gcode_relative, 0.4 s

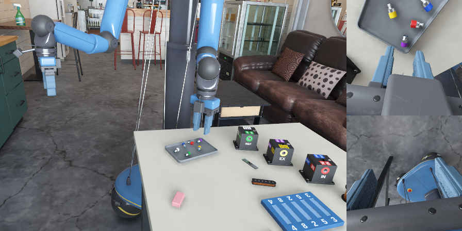R 537 -230 148, 5 1 -100, -53 -85 -4, 94. L 353 323 56, 0 0 -100, -18 -98 0, 34. Base. Camera 1153 594 463, -83 -40 -40, -46 89 6

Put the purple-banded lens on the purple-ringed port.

T2 G91 G1 X13.9 Y-1.6 Z-21.6 A-0.1 B-0.1 C0.5 S17.0
